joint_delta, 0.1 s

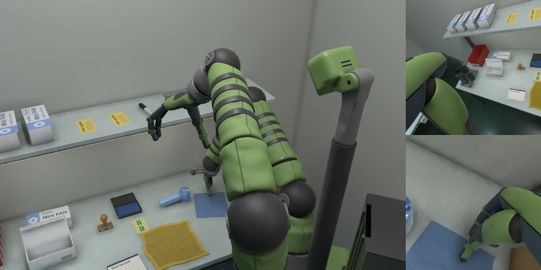R joints 40 43 -1 109 -121 34 134, 480 -626 25, -10 1 -99, 41 -91 -6, 12, tips 17 22 147, 15 64 144, 6 33 81. L joints -61 4 4 90 -42 86 60, 361 -13 708, 0 0 -100, -100 0 0, 118, tips 15 27 141, 23 -110 144, 6 -110 144. Torso joints 533. Camera 14 813 1283, 28 -80 -53, -94 -34 1

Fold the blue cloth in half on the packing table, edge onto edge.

R501501501501495503505498t499496499i500499500m500500502
